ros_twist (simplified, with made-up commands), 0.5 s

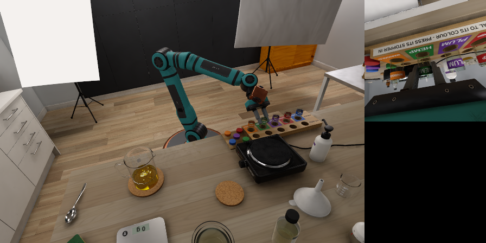R 488 238 967, 79 -5 -61, 6 100 0, 31. Base. Camera 1166 -327 1603, -79 17 -59, 28 95 -12

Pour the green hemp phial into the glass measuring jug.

twist: {linear: {x: 0.000, y: 0.000, z: 0.000}, angular: {x: 0.00, y: 0.00, z: 0.00}}
gripper: {position: 0.000}
cmd_vel: {linear: {x: 0.000, y: 0.000}, angular: {z: 0.000}}
